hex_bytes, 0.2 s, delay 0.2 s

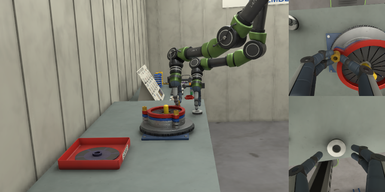R 280 466 1889, 0 100 0, 21 0 98, 72, tips 0 -45 145, 12 44 146, -12 44 146. L 148 390 1694, 4 100 8, -25 9 -96, 10, tips 0 13 144, 12 -16 146, -12 -13 145. Base. Camera 519, -1 20 98, 100 6 0

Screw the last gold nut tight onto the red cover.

8008008008008008006D08008008008008008008008008007F37EB8037ED885D4AFFF800800800800800800800800800800800800
